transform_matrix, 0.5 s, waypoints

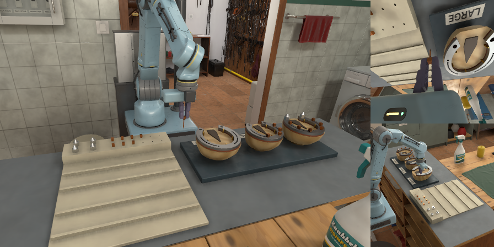R 456 49 158, 0 -1 -100, -1 100 -1, 8. Base. Camera 1159 -196 486, -85 30 -44, 31 95 3
matrix: -1.000 -0.006 -0.001 0.456 -0.006 1.000 -0.009 0.049 0.001 -0.009 -1.000 0.158; gripper: 0.008
base: 0.000 0.000 0.000

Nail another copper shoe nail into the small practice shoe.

matrix: -1.000 -0.005 -0.002 0.529 -0.005 1.000 -0.005 0.232 0.002 -0.005 -1.000 0.172; gripper: 0.000
